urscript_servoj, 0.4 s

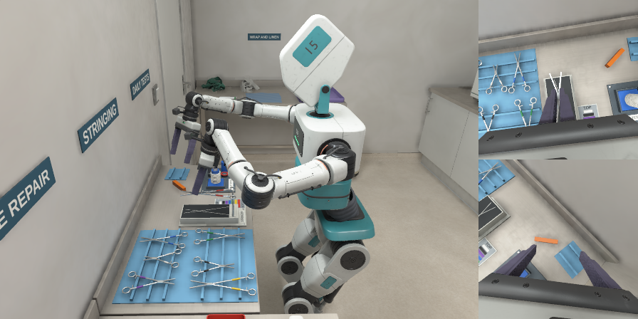R joints 86 31 -67 72 -100 88 0, 632 -168 125, 28 23 -93, 62 -78 0, 112. L joints 87 31 -70 100 -108 100 -116, 533 129 124, 33 0 -94, 0 -100 0, 8. Torso joints 309. Base. Camera 387 1240 778, -1 -90 -43, -100 1 0
servoj([1.5005, 0.5465, -1.1617, 1.2551, -1.7456, 1.5373, -0.0046]) # right
rq_move(33) # right
servoj([1.5101, 0.5497, -1.2216, 1.7486, -1.8791, 1.7509, -2.0287]) # left
rq_move(239) # left
set_torso([0.309])
set_base([0.000, 0.000, 0.0000])

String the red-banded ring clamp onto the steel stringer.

servoj([1.4853, 0.5563, -1.2361, 1.7573, -1.8993, 1.7243, -2.0338]) # left
rq_move(255) # left
set_base([0.000, 0.000, 0.0001])
